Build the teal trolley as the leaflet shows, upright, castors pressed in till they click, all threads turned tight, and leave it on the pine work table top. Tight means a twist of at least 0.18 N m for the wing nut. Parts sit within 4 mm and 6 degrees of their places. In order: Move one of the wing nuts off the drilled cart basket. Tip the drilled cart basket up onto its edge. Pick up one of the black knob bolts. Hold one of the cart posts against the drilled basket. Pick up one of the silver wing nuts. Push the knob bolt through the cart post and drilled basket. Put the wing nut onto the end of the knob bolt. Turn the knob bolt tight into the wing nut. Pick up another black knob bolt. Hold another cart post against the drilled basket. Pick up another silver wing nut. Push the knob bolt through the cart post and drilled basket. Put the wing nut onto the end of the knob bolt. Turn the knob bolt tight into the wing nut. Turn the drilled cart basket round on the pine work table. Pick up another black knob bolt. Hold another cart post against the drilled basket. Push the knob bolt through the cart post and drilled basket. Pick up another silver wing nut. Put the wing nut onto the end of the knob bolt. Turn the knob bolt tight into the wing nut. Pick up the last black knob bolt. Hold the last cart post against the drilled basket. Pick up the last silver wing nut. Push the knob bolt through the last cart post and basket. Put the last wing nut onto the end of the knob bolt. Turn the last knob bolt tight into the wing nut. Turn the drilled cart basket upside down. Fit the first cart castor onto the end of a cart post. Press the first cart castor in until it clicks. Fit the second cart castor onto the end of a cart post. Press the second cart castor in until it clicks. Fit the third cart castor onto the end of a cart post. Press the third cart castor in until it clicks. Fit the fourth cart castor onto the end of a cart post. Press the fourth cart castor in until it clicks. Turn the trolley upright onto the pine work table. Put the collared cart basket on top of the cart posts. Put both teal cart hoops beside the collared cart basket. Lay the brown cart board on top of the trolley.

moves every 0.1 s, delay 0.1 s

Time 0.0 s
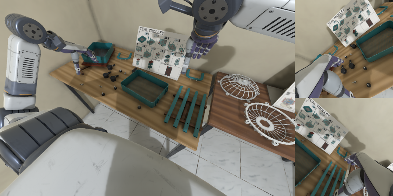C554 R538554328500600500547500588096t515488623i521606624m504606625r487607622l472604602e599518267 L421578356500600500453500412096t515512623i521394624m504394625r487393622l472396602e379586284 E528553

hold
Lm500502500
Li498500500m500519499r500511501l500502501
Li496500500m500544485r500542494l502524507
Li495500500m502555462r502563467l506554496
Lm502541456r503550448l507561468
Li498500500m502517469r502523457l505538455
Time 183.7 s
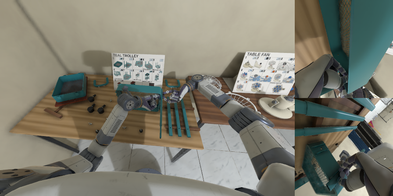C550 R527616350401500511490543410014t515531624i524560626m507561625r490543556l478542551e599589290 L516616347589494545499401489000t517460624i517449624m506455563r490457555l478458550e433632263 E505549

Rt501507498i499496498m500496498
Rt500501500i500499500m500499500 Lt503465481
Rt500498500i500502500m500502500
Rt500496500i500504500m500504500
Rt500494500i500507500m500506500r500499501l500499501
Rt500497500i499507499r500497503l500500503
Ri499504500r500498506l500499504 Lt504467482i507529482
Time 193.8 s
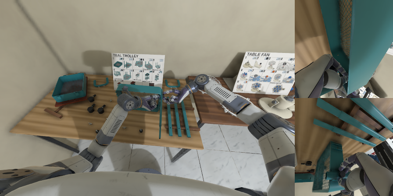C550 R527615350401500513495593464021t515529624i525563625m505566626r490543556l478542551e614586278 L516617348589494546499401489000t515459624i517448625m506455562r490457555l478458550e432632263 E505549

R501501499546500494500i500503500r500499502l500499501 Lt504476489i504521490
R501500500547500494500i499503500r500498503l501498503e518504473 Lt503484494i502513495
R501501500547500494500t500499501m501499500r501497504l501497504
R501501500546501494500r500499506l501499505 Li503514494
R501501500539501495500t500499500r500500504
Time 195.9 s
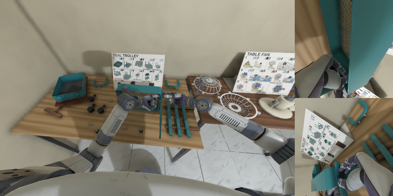C550 R527615350401500512510565576016t515529624i524558626m506562625r490541566l478539559e623592260 L516616347589494546499401489000t516460624i516447625m506455562r490457555l478458550e432632263 E505549

Rt501516496i498494497m500492497r500500497
Ri499493497l501500497
Ri499492497m500492497r500500497
Rt501514496m500491497r500500497l500500498
Rr500500497l500500498
Rt501515495m499491496r500500497l500501498
Rl500501498
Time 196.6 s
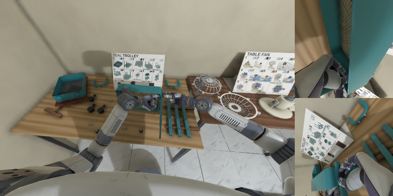C550 R527615350401500512510564576013t515531624i524558625m507561626r490540561l479539555e623592260 L516616347589494546499401489000t516460624i516447625m506455562r490457555l478458550e433632263 E505549

Rt501516495r500501497l500501498
Rm500491496l500501498
hold
Rr499501498l500501499
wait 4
L500500500502500500500
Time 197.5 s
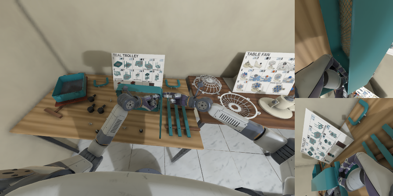C550 R527615350401500512510564576013t515531624i524558625m506561625r490542556l478542551e623592260 L516616347589494546499401489000t516460624i516447625m506455562r490457555l478458550e433632263 E505549

L500501500505500499500
L500502501509500499500
L500503501512500499500
L500504501514500498500t503481493i503516493m500500501
R500500499 L500504502514500498500t503477490i504519491
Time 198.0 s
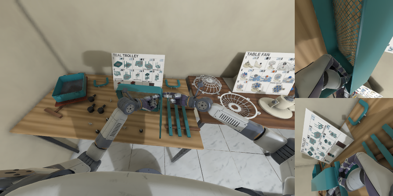C550 R527615350401500512510564576013t515531624i524558625m506561625r490542556l478542551e623592260 L516617348589486544497403475000t516460625i517448625m506455562r490457555l478458550e431633259 E505549

L500504502514500498500t503473488i504521489
L500504502515499498500t503469485i505524487
L500505503515499498500t504466482i506527484
L501504503515500499500t504463480i506529482
Rm499489495r500501499 L501504504514500499500
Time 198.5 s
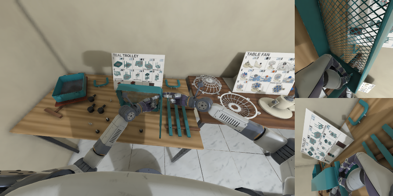C550 R527615350401500512510564576013t515532624i524558625m506562625r490542556l478542551e623592260 L516618348588471538494414449000t516461625i517449624m506455563r490457555l478458550e428634252 E505549

R500500498 L501505504514500498500t504464480
L501505505514500498500e485494507
R499501498 L501504505514500498500e484492512
R499501498 L500504506514499499500e484492515
R499501497 L500505506513499499500e486491517
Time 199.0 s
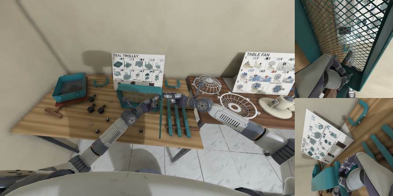C550 R527615350401500513510564576013t515533624i525559625m506562625r490543556l478542551e623592260 L516619349587458527491433426000t517461625i517450624m506455563r490457555l478458550e420631256 E505549

L500504506510500499500i506527484e489492516
R498501497 L500504505506500500500
hold
L499503504
hold
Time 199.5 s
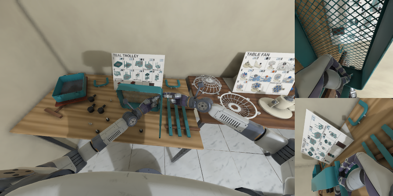C550 R527615350401500513510564576013t516533624i525559625m506563626r490543556l478542551e623592260 L516619350586454522490442419000t517462625i517451624m506455563r490457555l478458550e416629260 E505549

L499503504500499500500
Rt500513495m500487494
hold
L499503504499500501500
L499502503498500501500
R498501498 L499501502496500501500i505525485
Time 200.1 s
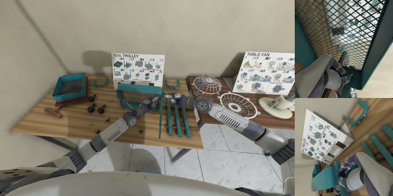C550 R527615350401500513510564576013t515533623i525559625m507563625r490543556l478542551e623592260 L516619350586454522490442419000t517462625i517451624m506455563r490457555l478458550e416629260 E505549

R499501499 L500500501494500501500
R499501500 L499500500492499501500
L499499499492499502500
R499500500i498493498m499488495 L499498499492500502500t504463480i506527484
R499500500500500500500 L499498499493500501500
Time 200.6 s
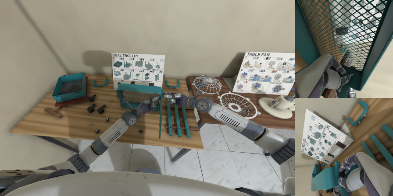C550 R527615350401500513510564576013t515532624i525558625m507562625r490543556l478542551e623592260 L516619349587458527491434426000t516460624i517449624m506455563r490457555l478458550e420632255 E505549

L499499499495500500500i506529483
Lt504471486i505523488m500500499
Lt503479491i503516493m500499498
Lt502483493i502512495m500499499
hold
Rt501512497i499496499m500492497 Lt502487495i502510496
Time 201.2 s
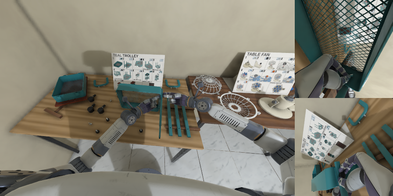C550 R527615350401500513510564576014t515531624i524558625m507561625r490543556l478542551e623592260 L516618349587461530492428431000t515460624i517447625m506454562r490457555l478458550e423633253 E505549

Rt500504499i500499500m500497499 Lt501496499i501504499
Rt500499500i500501500m500501500 Lt500501500i500499500
Rt500497500i500503500m500503500 Lt500503500i499497500
Rt500495500i500505500m500505500 Lt500505500i499495500
Rt500490500i500514500m500509500r500500503l500499502 Lt500508500i499492500m500500502r500502504l500500503
Rt500494500i500516500r500499503l501498505 Lt500506500m500501504r500504505l500501504
Ri499515500m500504500r500498507l500499504 Lm500502506r500501505l501503506
Ri499510500r500499503 Li500499500m500502508r500500503l500502503
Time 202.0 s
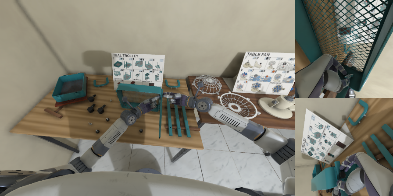C550 R527615350401500513510564576033t515522624i524569625m506571625r490542558l478540553e623592260 L516618349587461530492428431006t515468624i516439625m506454564r490459559l478458553e423633253 E505549

Ri499502500r500500502l501499503 Lm500500505r500500502l501502504
Ri500496501r500500502 Lm500499504r500500502
Ri501494501r500500503l501499503 Lm500500502r500500502l501501503
Lm500501503r500500502
R501500500i500497500r500500502 Lm500500502r500500502l500500501
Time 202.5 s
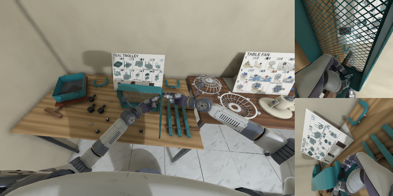C550 R527615350401500513510564576036t515522624i523574626m506571625r490541563l479539558e623593260 L516618349587461530491428431007t515469624i516438625m506456572r490459563l479461558e423633253 E505549

R502500499i500497499l500500501 L498500500m500500501r500500502
R507500499 L495500499m500500501
R512500498r500499501 L493500498
R518500497i500501500 L491500495
R522500497 L490500490
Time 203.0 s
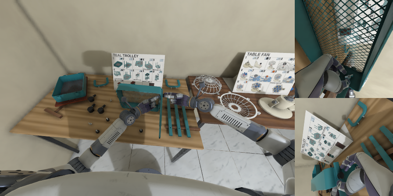C550 R530615349401500513510564576034t515522624i524570625m506571625r490541565l479539560e624592258 L514618348587461530492428431007t515469624i516438625m506456574r490459565l478461559e421632252 E505549

R522500498 L490499482
R520500498 L492499476
R515500498 L494500474
R510500498 L495500475
R505500499 L496500480
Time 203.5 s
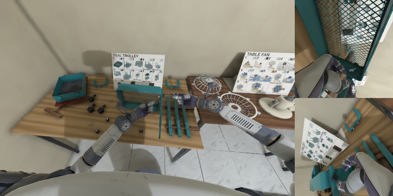C550 R541615348401500513510564576035t515522624i524571625m506571625r490540566l479539560e628591252 L509618338587461530492428431007t515469624i516438625m506457574r490459566l479461559e416633242 E505549

R501500500 L498500488
L499500494
hold
hold
hold
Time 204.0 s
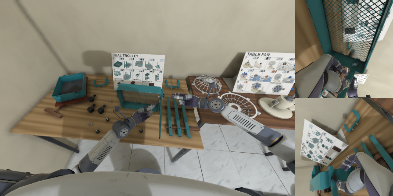C550 R542615348401500513510564576035t515522624i524571625m506571625r490540566l479539560e628590251 L508618332587461530492428431007t515469624i516438625m506457574r490459566l479461559e415632236 E505549

Ri500502501m500499500
Rt500492502i498510502m499491494
Rt500480502i496522502m499476477
Rt501474500i496528499m499476462
Rt500475497i494523496m502485463
Ri495512496m502495477
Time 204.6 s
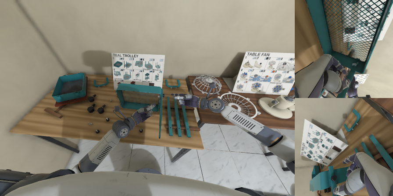C550 R542615348401500513510564576057t515500625i520598626m506546594r490540566l479539560e628590251 L508618332587461530491428431007t515469624i516438625m506457574r490459566l479461559e415632236 E505549

Rt500492498m500498490
Rm500499494
Rm500500495
hold
hold
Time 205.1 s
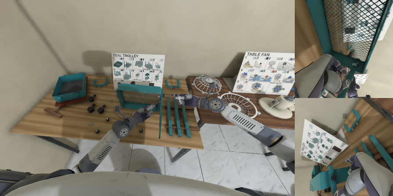C550 R542615348401500513510564576069t515488623i516602625m506543574r490540566l479539560e628590251 L508618332587461530491428431007t515469624i516438625m506457574r490459566l479461559e415632236 E505549

hold
Li500499500
Lt500507502i500491502m499500506
Lt500521502i499476502m498492527
Lt500533501i505467501m499466546
Lt500535497i507469497m497443541
Lt500524496i508480496m500448521
Lm503472503
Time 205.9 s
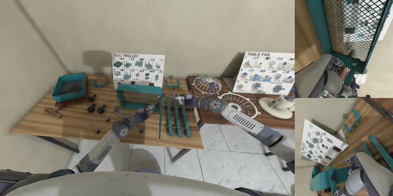C550 R542615348401500513510564576069t515488623i516602625m506543574r490540566l479539560e628590251 L508618332587461530491428431082t515505625i521402627m504414625r490459566l479461559e415632236 E505549

Lm503488500
hold
Lm500497500
hold
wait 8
R497494498501499498500t500508501i499496500 L498494500501500502500t500492502i500502500m500505500e496498503
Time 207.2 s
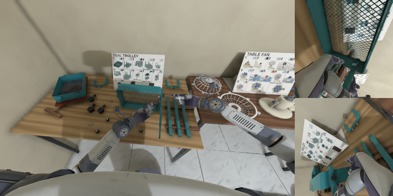C550 R542615348401500513510564576069t515488623i516602625m506543574r490540566l479539560e628590251 L508618332587461530491428431096t515512623i524398626m506394625r490459566l479461559e415632236 E505549

R494487496502498495500t500517501i499489500 L495488501502501504500t500483502i500510500m500513500e493497505
R489477492502497491500t500516501i500490500 L491478501505502507500t500484501m500513500e488495510
R485469489503495487500t500514501 L487471501507504509500t500489500m500512500e481492515
R482467487504494485500t500514500i500492499 L484467499508505511500t500490499i500507499m500512500e474487520
R481471486504494483500t500513500i500489500 L483467497509506512500t500487500i500510500m500512500
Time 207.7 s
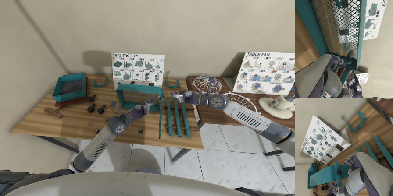C550 R537606345401513508514560579046t515506624i515590626m506543574r490540566l479539560e630583254 L505610332591468525496433426072t515495625i523408626m506408625r490459566l479461559e410630240 E505549

R480478486505494483500t500510500i500488500 L482470495510507512500t500487500i500511500m500512500
R479486486505494483500t500502500i500489500e495491518 L480473493510508511500t500489500i500511500m500512500
R479496486505494483500t500501500i500495500e493494519 L478474490510509509500t500498500i500511500m500505500
R479502485505494483500t500502500i500496500 L476473489510509507500t500498500i500505500m500505500
R479506485504494483500t500501500 L477476491511509506500t500501500m500501500
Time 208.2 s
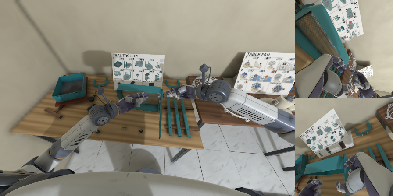C550 R527598337410543500522546586026t515518625i515574625m506543574r490540566l479539560e629577263 L495594328599485508498446416039t515479624i523425626m506426625r490459566l479461559e389615251 E505549

R478508485504494483500t501507499i501491499m500500499r500500499l500500499 L480481494511509506500t501492499i500503499m500505499r500500499l500500499
R479510486504494483500t500503499i500497499m499500500r500501500 L485490498510506506500t500498500i500502500m500501500r500501501l501500500
R479508485505494483500t500501500i500502500m500500501l501500500 L490497500509504506500t500493499i500505499m500503499r500501500l501500499
R478506484505494483500m500500501r500500501 L495501500507502505500t500502500i501500500m500499500r500500501l500500501
R478504485504494483500 L497502500504501503500i500499500
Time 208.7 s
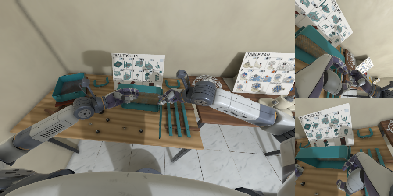C550 R515604327430572496525529592020t515522624i515571625m506543574r490541566l479539559e618578279 L485587325600498493492464407030t515475624i523430625m506430624r490460566l479461559e371591255 E505549

R478503485504494482500t500499500 L499502500m500499501
R478503485504494482500e467490534
R477505484505494483500
R477509484505494483500
R478517484504494482500
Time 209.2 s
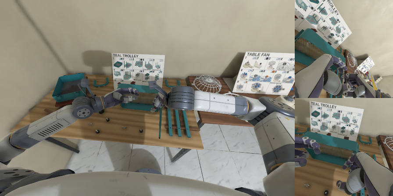C550 R505606320455589497522515596022t515521624i515573625m506543574r490540566l479539560e604575293 L485588325600500492492466406034t515478624i523428625m506429625r490460566l478461560e370590255 E505549

R478525485504494482500
R478534485504494483500e455506518
R478541485504494484500e454511513
R480544486504495485500e459514509
R483544488504495487500e463516504
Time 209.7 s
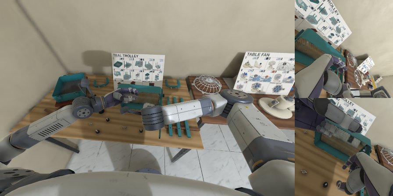C550 R495622312486599501513501599022t515521624i515573625m506543574r490540566l479539560e579578304 L485588325600500492493466406034t515478624i523428625m506429625r490460566l478461560e370590255 E505549

R488539491503497491500e473515500
R494530495501498495500e485511498
R498520497500499498500
R500511500
R500505500
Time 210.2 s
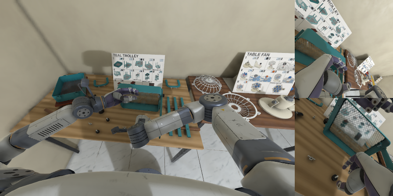C550 R490640308501600505508495600022t515521624i515573625m506543574r490540566l479539560e567584305 L485587325600500492493466406034t515478624i523428625m506429625r490460566l478461560e370590255 E505549

hold
hold
hold
R500502500
R500506500
R500511500
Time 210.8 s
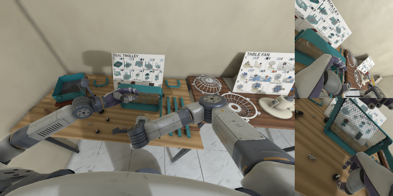C550 R490642308500600505508495600022t515521624i515573625m506543574r490540566l479539560e567585304 L485587325600500492493466406034t515478624i523428625m506429625r490460566l478461560e370590255 E505549

R500515500
R500517500
R500516500
R500512500
R500508500
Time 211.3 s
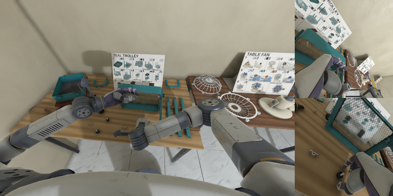C550 R490650308500600505508495600022t515521624i515573625m506543574r490540566l479539560e567589302 L484587325600500492493466406034t515478624i523428625m506429625r490460566l478461560e370590255 E505549

R500504500
hold
hold
Rt500504500i499495500
hold
Ri500495500
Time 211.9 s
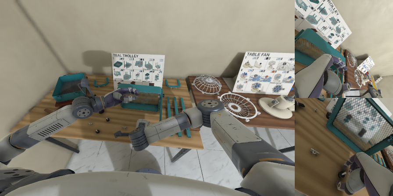C550 R489651308500600504508496600022t515521624i515572625m506543574r490540566l479539560e567590302 L484587325600500492493466406034t515478624i523428625m506429625r490460566l478461560e370590255 E505549

Rt500504500i500494500
hold
Rt500505500i500494500
Rt501500500i501494500
R501503501i501494500
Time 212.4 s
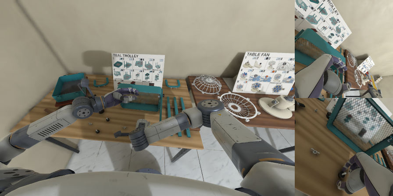C550 R489651308500600504508496600016t514523625i515563626m506543574r490540566l479539560e567590302 L485587325600500492493466406034t515478624i523428625m506429625r490460566l478461560e370590255 E505549

Ri501494500
Ri500494500
Ri500494500
Ri501494499
Rt501505499m500500499r500500499
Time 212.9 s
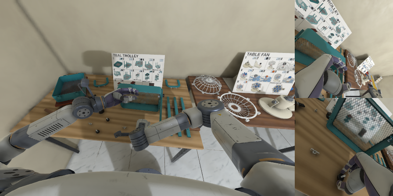C550 R489651308500600504508496600013t515522624i516555626m506543574r490540566l479539560e567590302 L485587325600500492493466406034t515478624i523428625m506429625r490460566l478461560e370590255 E505549

Rt501510499i501493497m500500497r500500497l500500498
Rt501512498i501492496l500500497
Rt501512498i501492497m500500497r500500497
Rt501512498m500500497r500500497l501501497
Rm500500497r500500497
